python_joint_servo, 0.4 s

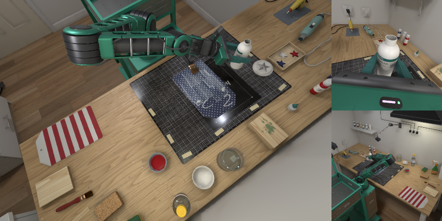R joints 56 57 93 142 9 -16 122, 720 230 142, 42 81 -41, 89 -46 0, 57. Camera 982 -319 775, -36 13 -92, 55 83 -9
arm.servo_j([0.971, 0.999, 1.619, 2.473, 0.153, -0.276, 2.132])
arm.gripper.move(0.057)

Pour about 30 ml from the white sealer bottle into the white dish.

arm.servo_j([1.160, 0.962, 1.614, 2.473, 0.168, -0.341, 2.199])
arm.gripper.move(0.053)
